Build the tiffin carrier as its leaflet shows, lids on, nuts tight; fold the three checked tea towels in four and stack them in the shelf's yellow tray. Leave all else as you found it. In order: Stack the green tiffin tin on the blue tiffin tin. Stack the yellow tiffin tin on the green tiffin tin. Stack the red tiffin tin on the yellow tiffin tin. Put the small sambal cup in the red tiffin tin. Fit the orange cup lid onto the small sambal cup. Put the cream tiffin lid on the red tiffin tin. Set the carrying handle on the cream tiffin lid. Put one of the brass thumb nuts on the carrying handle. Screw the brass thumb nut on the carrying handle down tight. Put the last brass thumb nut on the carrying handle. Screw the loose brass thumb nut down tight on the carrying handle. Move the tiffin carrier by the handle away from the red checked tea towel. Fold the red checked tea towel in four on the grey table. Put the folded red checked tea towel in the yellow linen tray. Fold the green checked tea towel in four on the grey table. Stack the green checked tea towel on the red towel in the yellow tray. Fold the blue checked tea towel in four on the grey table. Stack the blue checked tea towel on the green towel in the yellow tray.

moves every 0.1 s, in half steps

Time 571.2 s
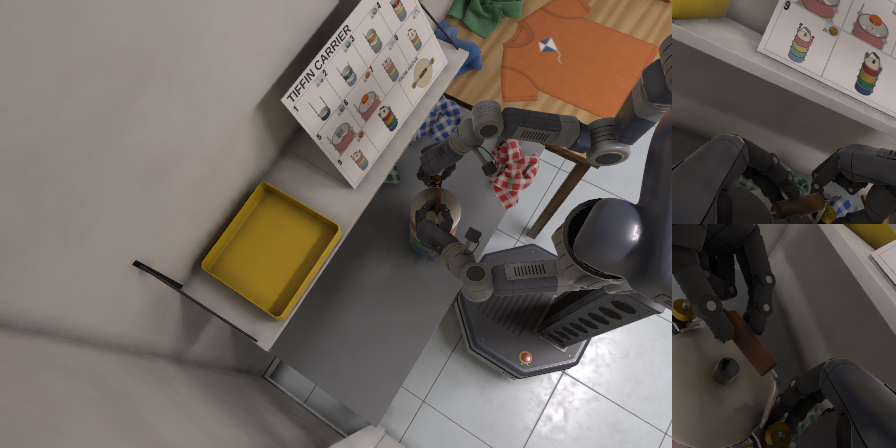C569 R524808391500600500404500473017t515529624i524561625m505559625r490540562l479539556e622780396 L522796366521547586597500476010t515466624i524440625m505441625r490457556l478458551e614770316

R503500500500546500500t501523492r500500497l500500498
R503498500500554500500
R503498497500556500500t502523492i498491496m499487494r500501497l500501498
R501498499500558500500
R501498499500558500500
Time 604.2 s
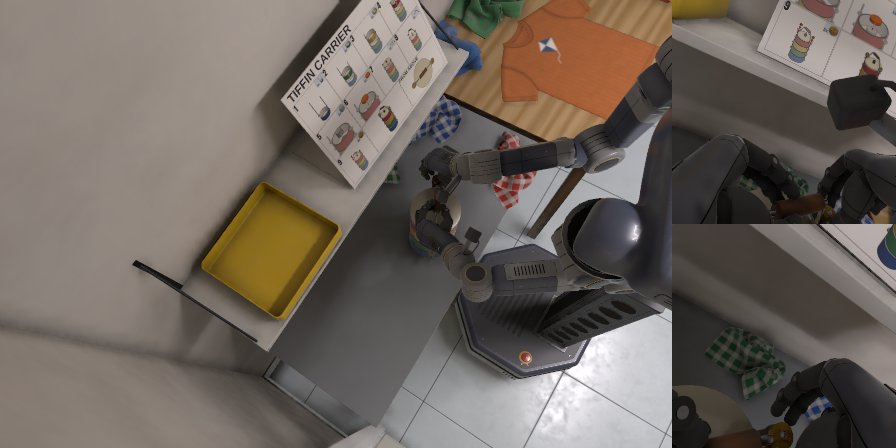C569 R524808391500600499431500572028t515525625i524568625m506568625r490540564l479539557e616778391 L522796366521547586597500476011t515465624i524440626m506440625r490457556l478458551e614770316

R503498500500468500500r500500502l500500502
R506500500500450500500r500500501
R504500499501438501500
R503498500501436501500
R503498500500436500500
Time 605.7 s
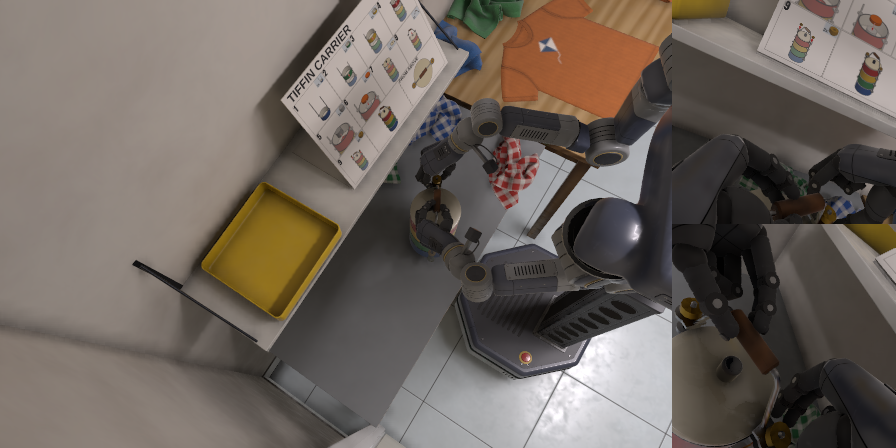C569 R524808391500600500405500469023t515527625i524566626m506565625r490540566l479539559e621779395 L522796366521547586597500476010t515465624i524440626m506440625r490457556l478458551e614770316

Rt500499500i500494500m500495500
Ri500494500m500495500
Ri500494500m500495500
Rt501509498i499497499m500497499
Rt502522494i499493497m499493496r500501498l500500498
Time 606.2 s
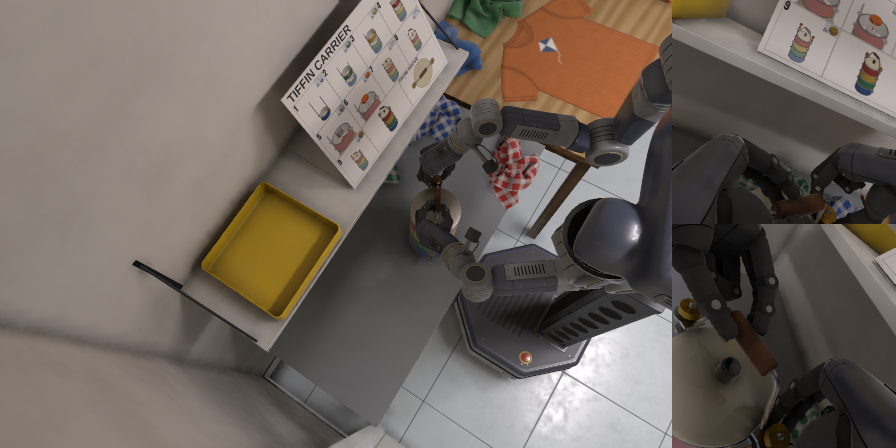C569 R524808391500600500405500469018t515527625i524560626m507560626r490540566l479539559e621779395 L522796366521547586597500476010t515465624i524440626m506440625r490457556l478458551e614770316

Rt503532488i498488494m499489493r500500497
Rt503532487i498487494m499487492l501500497
Rt503531487m499485492r500500497
Rt501522493i498492498m499488495r500500497l501501498
R500498500500506500500t501524491i498491497m500487494r500500497l501501498
R500498500500528500500t502528489i498489496m500485493r500500497l500500498
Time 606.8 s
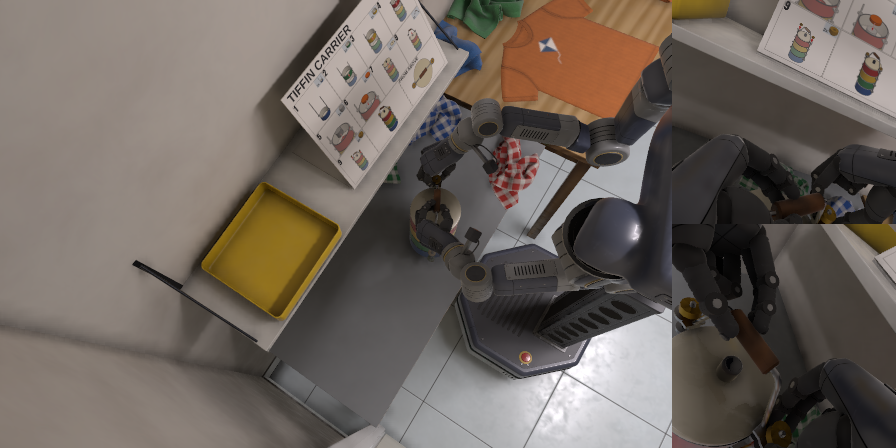C569 R524808391500600500404500470014t515530624i524559625m506560625r490540561l479540555e622779395 L522796366521547586597500476010t515465624i524440626m506440625r490457556l478458551e614770316

R501498499500550500500t503531488i497487495m500485493l500500498
R501498499500558500500r500501497l500500498
R501498499500560500500l500501498
R503498500500560500500t508530488i498489496l500501498
R501498501500560500500t511530488m498483492r499501499
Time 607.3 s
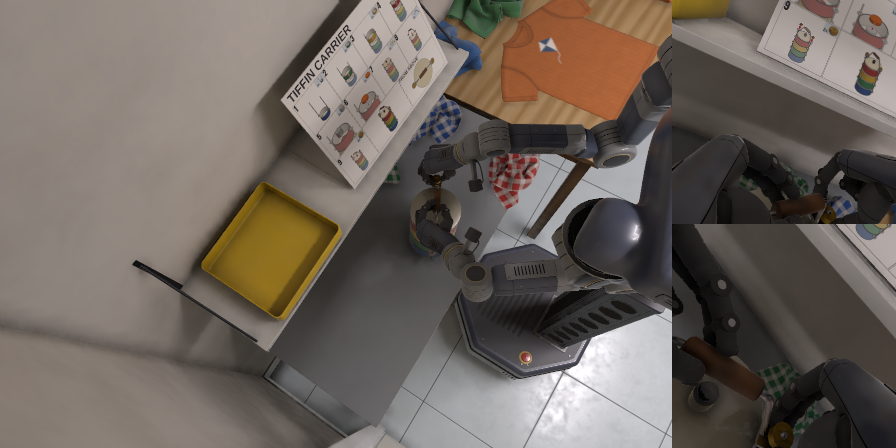C569 R524808390500600499402500521013t508531623i523556624m507561625r491541557l479541552e624780394 L522796366521547586597500476011t515465624i524440626m506440625r490457556l478458551e614770316

R501498501500560500500
R503498500500562500500t515530488m498482491r499501499l500501499
R503498500500562500500
R503498500500554500500 Lt501484495i499508497
R501498499500532500500
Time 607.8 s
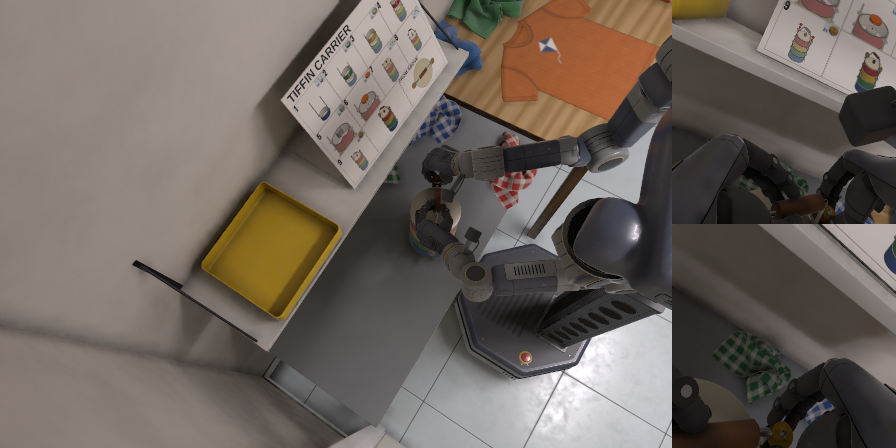C569 R524808391500600500428500569013t511531624i524557625m506561625r490542556l478542551e617778391 L522796366521547586597500476010t515466624i524440625m506440625r490457556l478458551e614770316

hold
Ri497488495r500501499
hold
Rt509522493i498492497m500488495r500501500
Rt503507499i499498499m500496499r500500501
Rt500499500i500501500m500501500
Rt500498500i500502500m500502500r500499500
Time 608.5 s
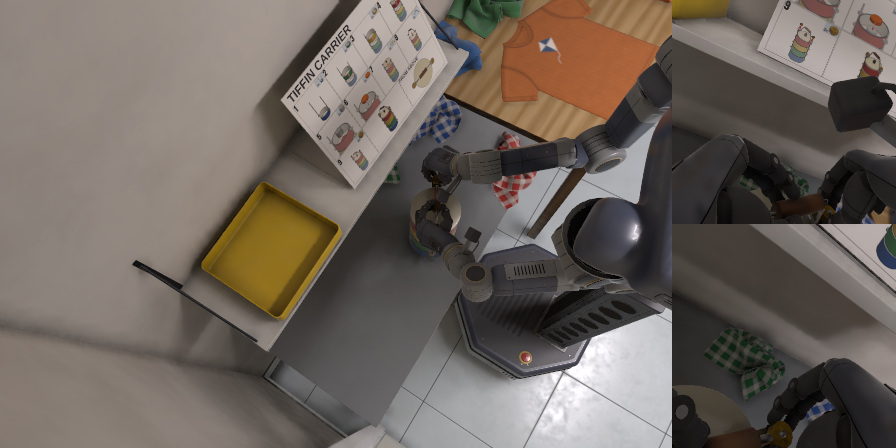C569 R524808391500600500431500573015t511530624i524558625m505562626r490542556l478542551e616778390 L522796366521547586597500476010t515466624i524441625m506440625r490457556l478458551e614770316

Rt501497499i500503500m500503499
Rt501496500i500505500m500504500r500499500l500500501
Rt502495500i500509500m500506500r500499504l500499501
Rt502498500l501498505
Rt502500500i499504500m501502499r500499507l501498506
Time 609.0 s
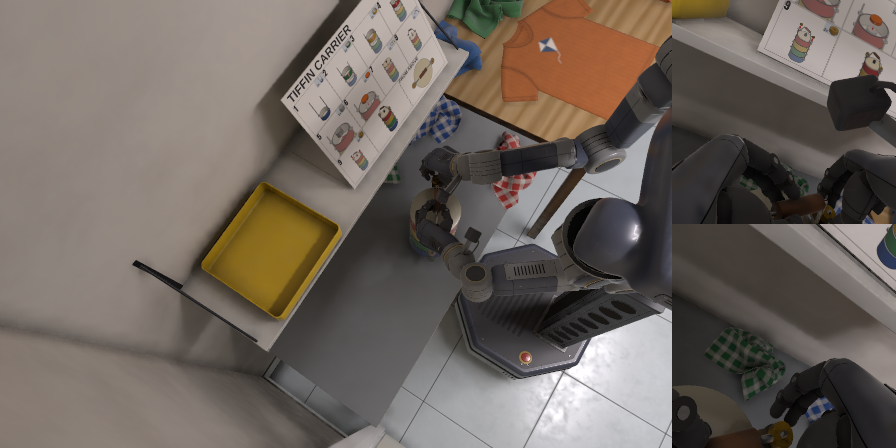C569 R524808391500600500431500573029t513524624i525567625m505568626r490541559l478541552e616778390 L522796366521547586597500476010t515466624i524441625m506441625r490457556l478458551e614770316

Rt502501500l500499504
R503498500500498500500m501500500r500500504l500500503
R503498500500484500500r500500502
R503500500500466500500r500500502
R503500500500450500500l500500501
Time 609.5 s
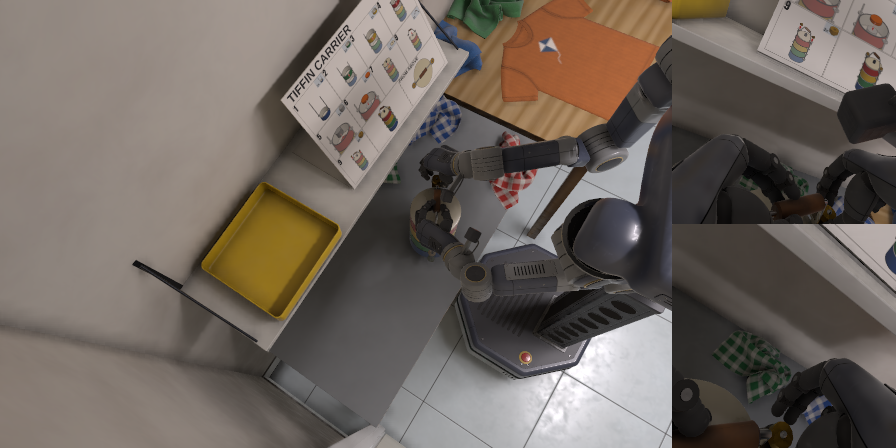C569 R524808391500600500423500563028t515525624i524568625m507569625r490540565l478540558e618779392 L522796366521547586597500476010t515466624i524441625m506441625r490457556l478458551e614770316

R503498500500440500500 Lt501483494
R503498500501436501500
R503500500501436501500l501499501
R503500500499434501500
R503498500500434500500
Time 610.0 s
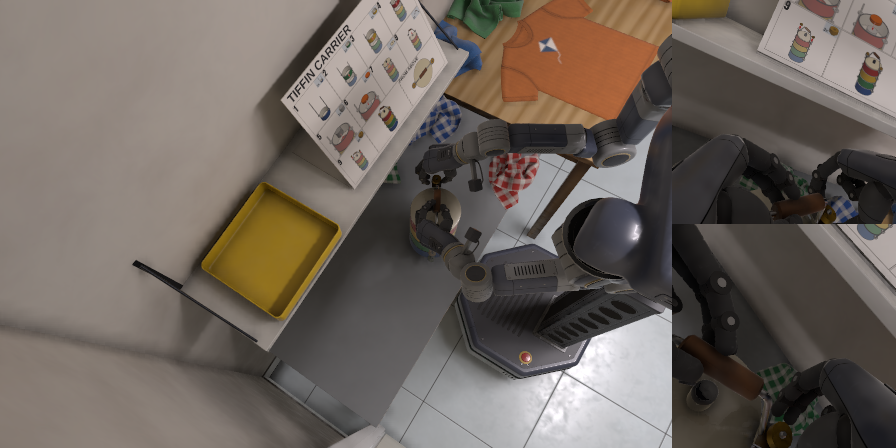C569 R524808391500600499400500509028t515525624i524568625m507569625r490540566l479539559e624780395 L522796366521547586597500476010t515466624i524441625m506441625r490457556l478458551e614770316

R503498500500434500500
R503498500500440500500
R503498500500464503500
hold
hold
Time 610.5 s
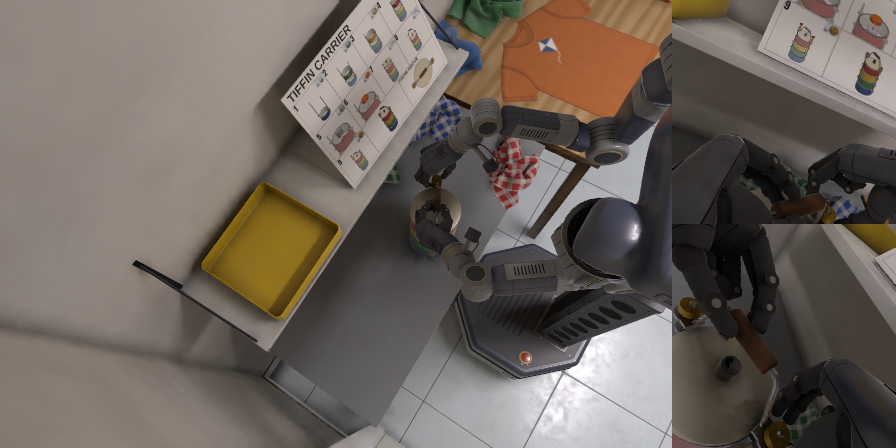C569 R524808391499600500405499469028t515525624i524568625m507569625r490540566l479539559e621779396 L522796366521547586597500476010t515466624i524441625m506441625r490457556l478458551e614770316

Rt500504500i500496500m500495500
hold
Rm500495500
Rt500498500i500496500m500495500
Rm500495500
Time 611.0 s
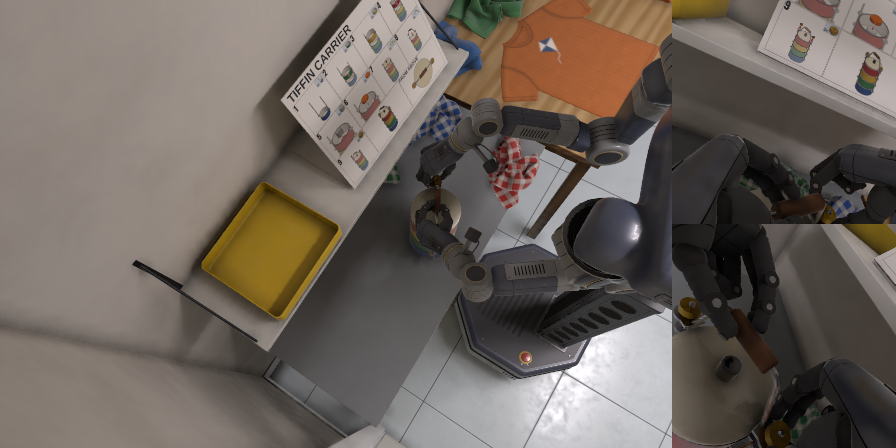C569 R524808391499600499405499469021t515527624i524564625m507563625r490540566l479539559e622779396 L522796366521547586597500476010t515466624i524441625m506441625r490457556l478458551e614770316

Ri500496500m500495500
Ri500496500m500500499
Ri500496500m500500499
Rt500501500i500499500m500498499
Rt501512498i499496499m499492498r500500499l500500499
Rt502518495i499493497m499490496r500500497l500500497
Rt502515496i499494497m499492497l501500497 Lt502482494
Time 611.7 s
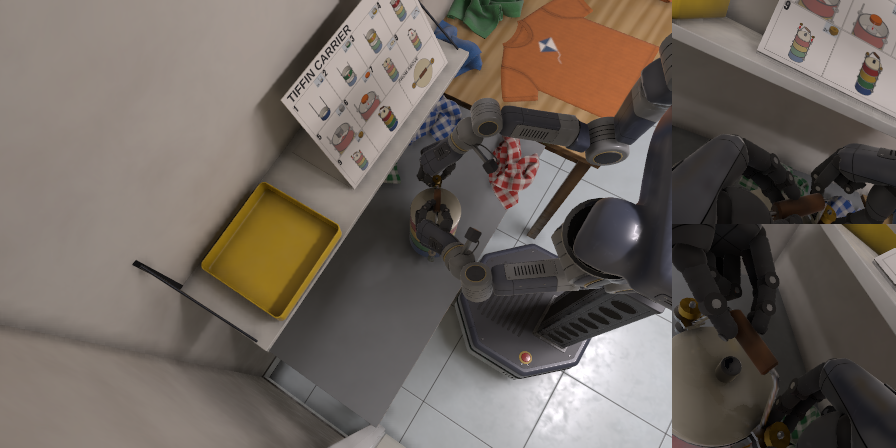C569 R524808391499600499405499469016t515528624i524559625m506559625r490540565l479539558e621779396 L522796366521547586597500476010t515466624i524441625m506441625r490457556l478458551e614770316

Rt501517495i499493497m500491496r500500497
Rt501519494i498492497m500489495r500500497l501501498
R501498499500506500500t501520494i498491497l500500498
R503500497500528500500t501521493i498490497m499487495r500500497l500500498
R504500499500550500500t502522493r500500497l500500498
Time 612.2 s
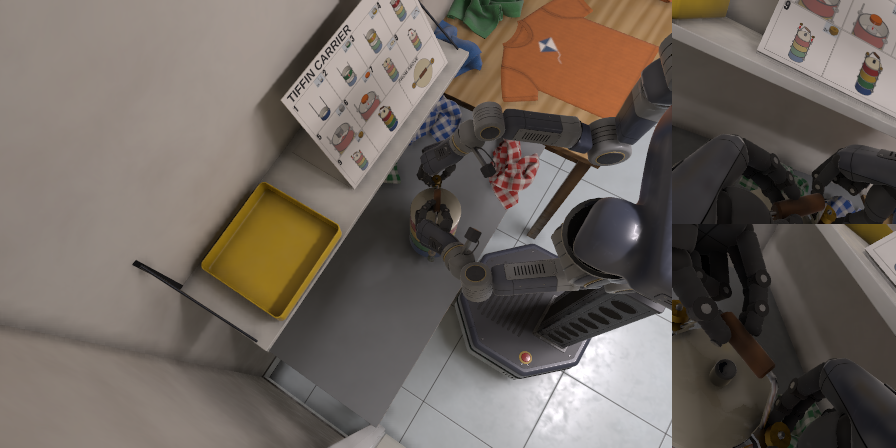C569 R524808391500600500401500483015t513528624i524557625m507559625r490540560l479539554e623780396 L522796366521547586597500476010t515466624i524441625m506441625r490457556l478458551e614770316

R504498499500558500500t503523492m498486494l500501498
R503500500500560500500t506526491i498489496m498485493r500501497l500501498
R501500499500560500500t507522493i498492497m499487494
R501498499499560499500t510524492i498491496m500486493l500501499
R501498501499560499500t512527491i497491496m500484492r500501499l500501499
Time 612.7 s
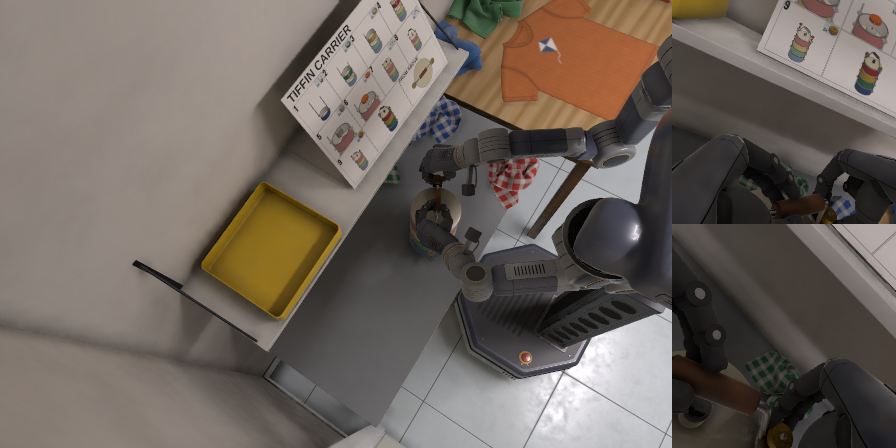C569 R524808391500600499407500538013t507530623i524556624m507559625r490541557l478541552e623780394 L522796366521547586597500476010t515466624i524441625m506440625r490457556l478458551e614770316

R500498500500560500500t515529489i497490496m498482491
R502498496500560500500t516529489m497483491r499501499l500501499
R502498496500556500500t518529489r499502499e467492476
R500498494500534500500t515527489i497485493m503489494
Ri497482492m503492495
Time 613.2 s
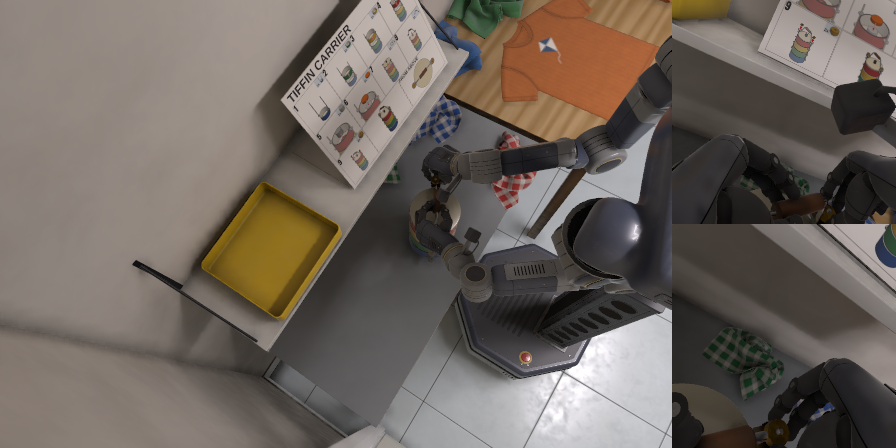C569 R524808391500600500432500573010t511532623i524560625m505554623r490543556l478542551e617778390 L522796366521547586597500476010t515466624i524441625m506441625r490457556l478458551e614770316

hold
hold
Rt510523491i494481492m499490495
Rt505512497i496491497m499495498
Rt499500500i499500500m500501500
Rt500499500i500502500m501502500
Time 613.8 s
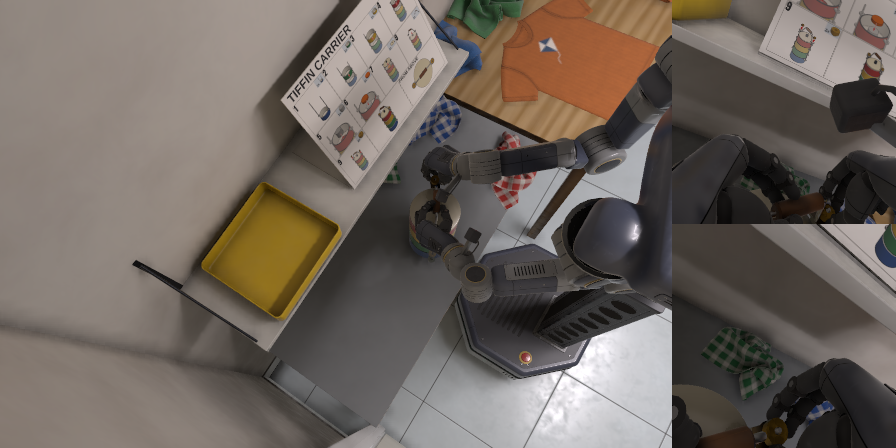C569 R524808391500600500432500573013t511531623i526561626m506556624r490543556l478542551e616778390 L522796365521547586597500477010t515466624i524441625m506441625r490457556l478458551e614770316

Rt501498500i501503500m501503500
Rt501496500i501503500m500503500
Rt502491500i500508499m500511500r500498502l500499502
Rt502493501i498508500m500513501r500499504l500499503
Rt502497501i497505500m500513501r500498507l501498506
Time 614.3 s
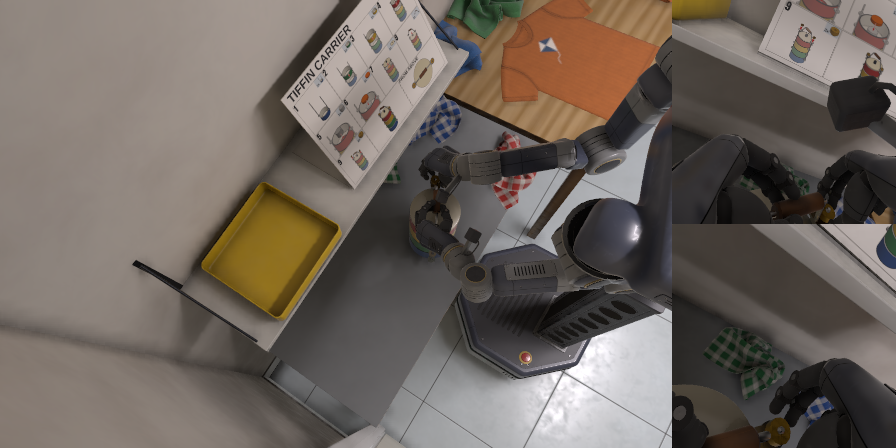C569 R524808391500600500432500573031t513523624i526570625m506569625r490542559l478541553e616778390 L522796366521547586597500476010t515466624i524441625m506441625r490457556l478458551e614770316

Rm500505501l501499503
Rm500500501r500500504
Rt501500500i499499500m500498500r500500502l501499503
Rr500500502
R503498500500480500500r500500502
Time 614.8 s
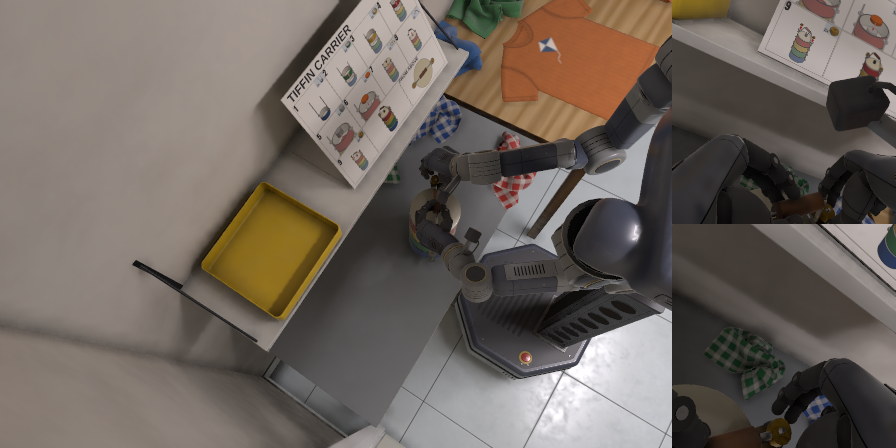C569 R524808390500600500430500572031t515524624i524570626m506570625r490541564l479539558e616778390 L522796366521547586597500476010t515466624i524441625m506441625r490457556l478458551e614770316

R503500500500448500500r500500502l500500502
R504500502500428500500
R504498502499426501500r500499501
R504498502499426501500
R503498500501426501500
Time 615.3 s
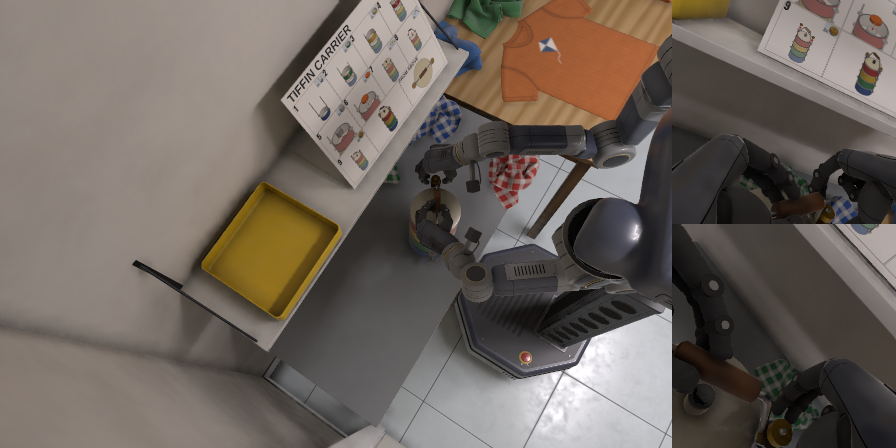C569 R524808391501600499401501514031t515524624i524570626m506570625r490540566l479539560e624780394 L522796366521547586597500476010t515466624i524441625m506441625r490457556l478458551e614770316

R503500500501426501500
R503500500500428500500
R503498500499446501500
R503498500500474503500
hold
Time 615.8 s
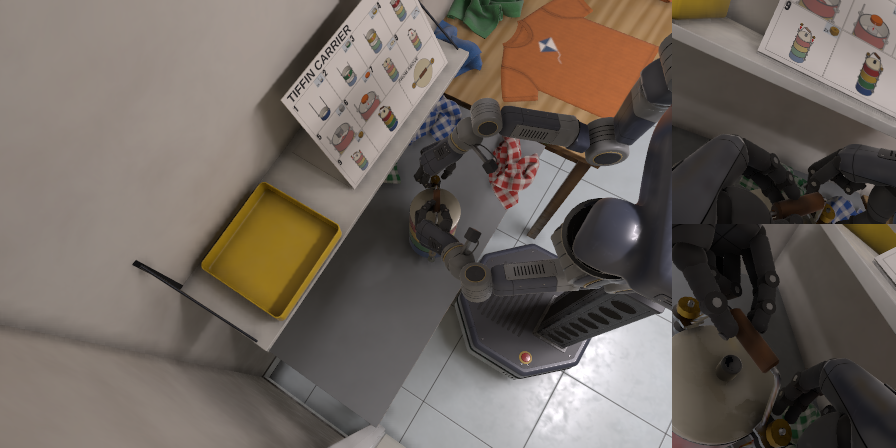C569 R524808391500600499405499469031t515524624i524570626m506570625r490540566l479539560e621780396 L522796366521547586597500476010t515466624i524441625m506441625r490457556l478458551e614770316

hold
hold
R501498499
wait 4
Ri500499500
R503500500t501507499i500496499m500497499r500500499l500500499
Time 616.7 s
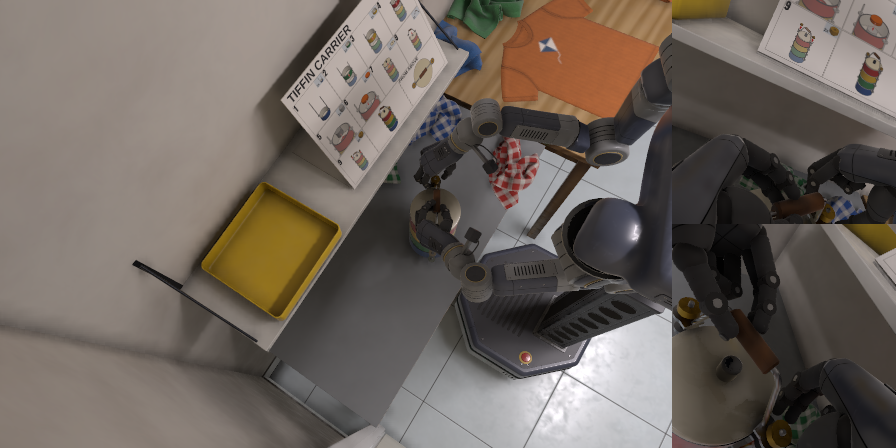C569 R524808391499600500405499469031t515524624i524570626m506570625r490540566l479539560e621780396 L522796366521547586597500476010t515466624i524441625m506441625r490457556l478458551e614770316

Rt500502500i500496500m500497500l501500500
Rt500504500i500495500m500496500
Rt500502501m500496501
Ri500495500m500496500
Rt500503500i500495500m500495500
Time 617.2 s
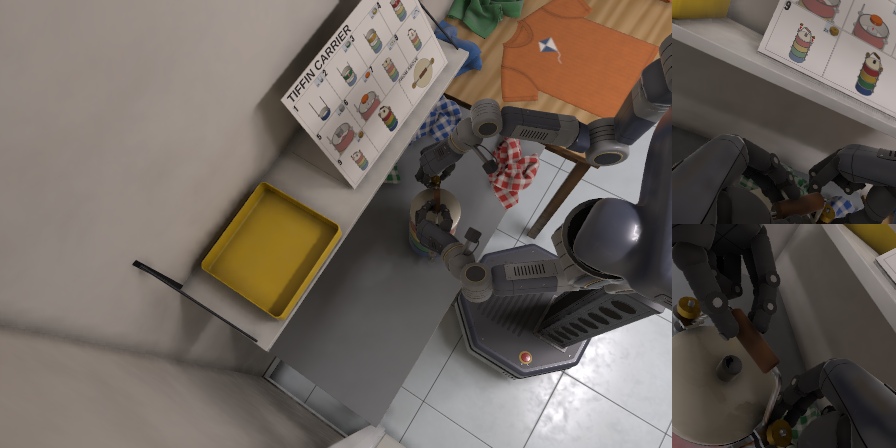C569 R524808391499600500405499469021t515528625i524564626m506565625r490540566l479539559e621780396 L522796366521547586597500476010t515466624i524441625m506441625r490457556l478458551e614770316

Ri500499500m500495500
Rt500500499m500495500
Rt500506499i499495499m500498499
Rt501518495i498489497m500493497r500501498l500500498
Rt502526491i498486495m500490494r500500497
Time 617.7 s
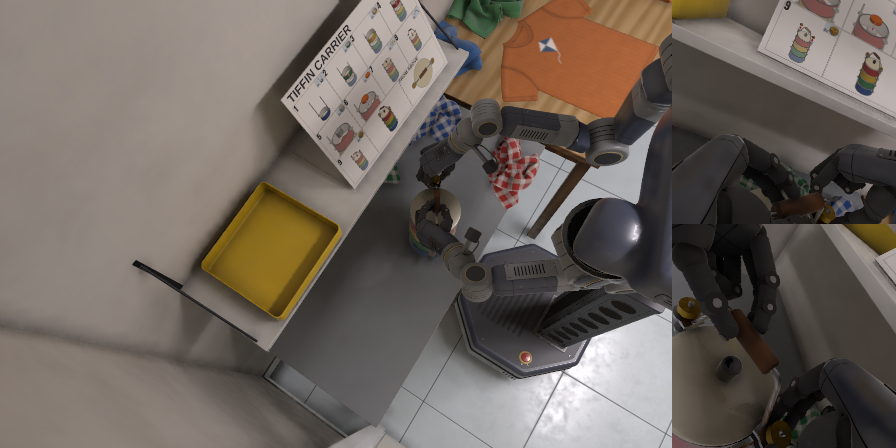C569 R524808391499600500405499469017t515530624i524563626m506561625r490540565l479539558e621780396 L522796366521547586597500476010t515466624i524441625m506441625r490457556l478458551e614770316

Rl500500497
R503500500499504499500t503525491i498484495m499489495r500500497
R503498500499520499500t503527490i497482494m499488495r500500497l501501498
R503498500501538499500t504530488i497480493m499487494l501501498
R503500500501546499500r500500497l501501498
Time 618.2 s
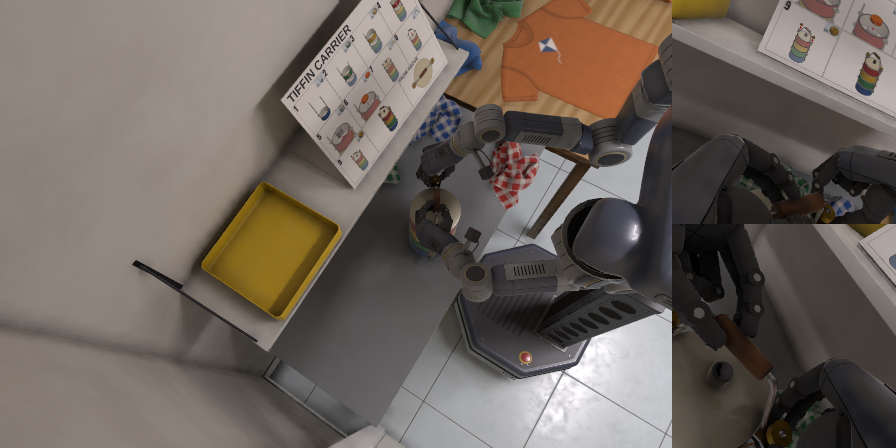C569 R524808391500600499401500488015t512531624i525561626m506561625r490540561l479540555e623780395 L522796366521547586597500476010t515466624i524441625m506441625r490457556l478458551e614770316

R503498500500544500500t507527490i497484494m499488495l500500498
R503498500501528501500t508524491i496488495m499489495r500501497l500500498
Rt509524491l500500498
R500498500500502500500t511528489i497488495m499487494r500501498
Rt511531487i497486494m499486493r500501498l500501499
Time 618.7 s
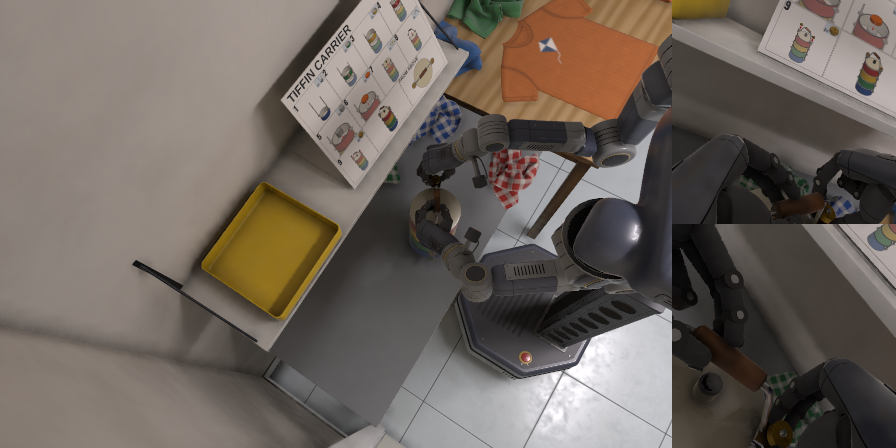C569 R524808391500600500400500505014t511530624i524559625m506561625r490541557l479540552e624780395 L522796366521547586597500476010t515466624i524441625m506441625r490457556l478458551e614770316

R503498500500504500500t512534485i497485493m499484492l500501499
R503498500500522500500r500501499
R501498499500540500500i497484494r499502499l500501499
R501498499500546500500m500485493
R501498499500544500500
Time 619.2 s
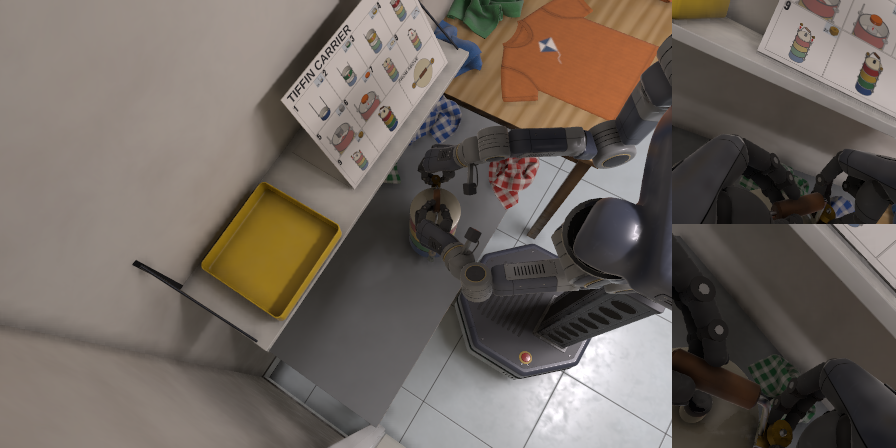C569 R524808391500600499405500532013t513531624i525557625m506561625r490543556l478542551e624780394 L522796366521547586597500476010t515466624i524441625m506441625r490457556l478458551e614770316

R501498499500530500500t513534485m499484492
hold
hold
R503498503t507533485i496488494m500483492
R503498503500504500500
